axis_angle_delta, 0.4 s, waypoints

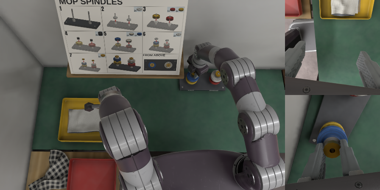R 547 -102 121, 0 -1 -100, -88 -47 0, 28. L 307 266 309, -1 0 -100, 96 -27 -1, 93. Base. Camera 55 184 1287, 32 -2 -95, -8 -100 -1

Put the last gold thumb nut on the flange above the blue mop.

right position: 0.0 0.1 -0.1; rotation: 0.00 0.00 -1.00 24.6; gripper: 0.0
left position: 0.0 0.0 0.0; rotation: 0.98 0.21 0.02 0.1
base: 0.0 0.0 0.0
